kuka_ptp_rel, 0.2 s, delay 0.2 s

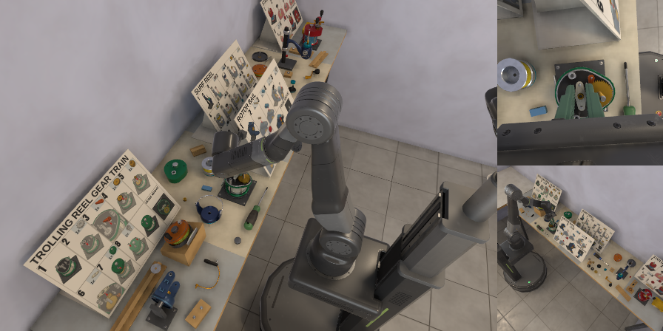R joints 0 27 105 -25 51 -72, 463 -134 908, -1 -33 -94, -100 2 0, 16. Torso joints 394. Base. Camera 151 523 1822, 24 -59 -77, -92 -38 0

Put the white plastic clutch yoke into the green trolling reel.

GRIP(30.6)
